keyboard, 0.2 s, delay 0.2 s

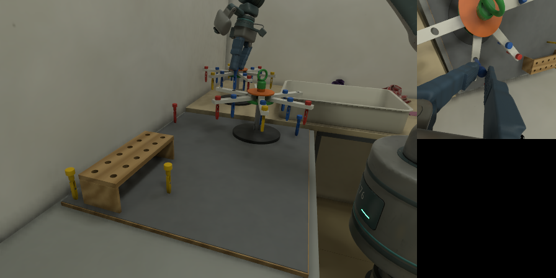R 100 157 994, -19 95 -23, -64 -30 -70, 17. Base. Camera 409, 1 41 91, 100 -3 0

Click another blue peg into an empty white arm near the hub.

> f18 x9
